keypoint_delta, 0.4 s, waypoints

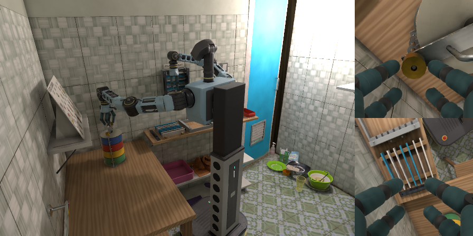R -37 367 1574, 0 100 -1, 8 -1 -100, 22, tips 19 -19 131, 19 19 131, -19 19 131, -19 -19 131. L -509 560 1394, 0 100 0, -30 0 -95, 30, tips 19 23 131, 19 -23 131, -19 -22 131, -19 22 131. Base. Camera 817, -2 37 93, 100 5 0

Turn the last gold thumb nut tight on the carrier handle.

R500500500500500505501500496t500499500i500500500m500499500r500500500 L500500499503500504496500496t500496500i500504500m500503500r500495500 B500500500
